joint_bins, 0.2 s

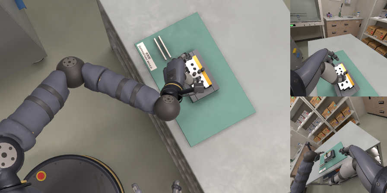R joints 32 20 -40 140 24 -82 115, 430 43 260, 14 94 -32, 94 -23 -26, 96, tips 15 -12 123, 21 106 124, 4 106 125, -13 107 122, -28 104 102. L joints 53 41 -51 96 9 -103 135, 649 353 149, 63 5 -77, 5 -100 -3, 39, tips 15 -10 125, 15 -84 126, 6 -44 69, -10 -40 62, -22 -40 55. Torso joints 666. Camera 424 111 1327, 4 17 -99, 96 -28 0

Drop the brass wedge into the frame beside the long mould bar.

128 128 128 128 128 128 128 255 128 128 128 128 128 128 128 128 128 128 128 128 128 128 128 128 133 131 142 131 118 128 168 128 134 128 128 121 127 128 129 130 128 128 129 128 128 128 128
